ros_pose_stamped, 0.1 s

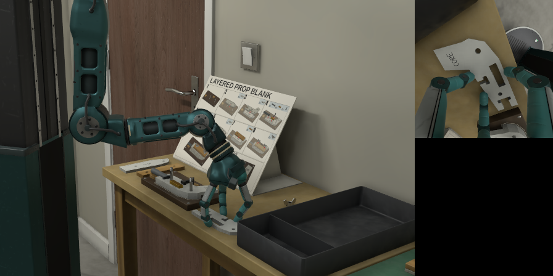R 363 78 17, -1 0 -100, -99 11 1, 57, tips 0 -30 153, 44 25 153, -26 15 152. Base. Camera 699 -1247 607, -27 92 -27, 96 28 1
pose: {position: {x: 0.3634, y: 0.0782, z: 0.0165}, orientation: {x: 0.668, y: -0.744, z: -0.003, w: 0.003}}
gripper: {position: 0.0569}
thumb: {thumb_x: 0.0000, thumb_y: -0.0296, thumb_z: 0.1529}
index: {index_x: 0.0439, index_y: 0.0253, index_z: 0.1527}
middle: {middle_x: -0.0259, middle_y: 0.0150, middle_z: 0.1522}
base: {forward: 0.0000, left: 0.0000, turn_left: 0.000}

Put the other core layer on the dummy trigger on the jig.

pose: {position: {x: 0.3638, y: 0.0794, z: 0.0241}, orientation: {x: 0.671, y: -0.741, z: -0.026, w: 0.006}}
gripper: {position: 0.0419}
thumb: {thumb_x: 0.0000, thumb_y: -0.0277, thumb_z: 0.1525}
index: {index_x: 0.0374, index_y: 0.0213, index_z: 0.1522}
middle: {middle_x: -0.0249, middle_y: 0.0150, middle_z: 0.1532}
base: {forward: -0.0001, left: 0.0000, turn_left: 0.000}
